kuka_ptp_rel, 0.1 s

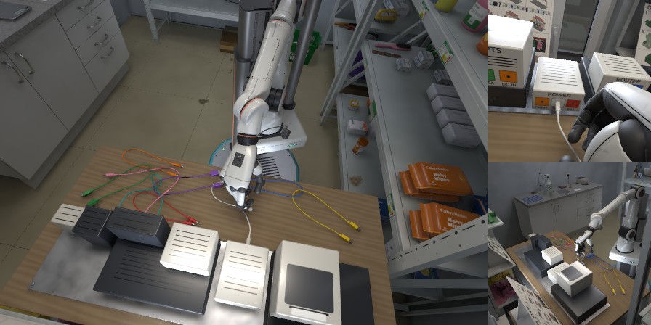R joints 33 -14 129 12 31 -1, 516 -196 89, 25 27 -93, 69 -72 -3, 9, tips 24 44 155, 25 89 157, 8 61 105, -14 57 94, -30 55 85. Torso joints 343. Base. Camera 844 -350 810, -54 18 -82, 23 97 5

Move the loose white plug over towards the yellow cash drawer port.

PTP_REL {A1 2.18, A2 1.32, A3 -0.69, A4 4.99, A5 2.23, A6 -9.24}
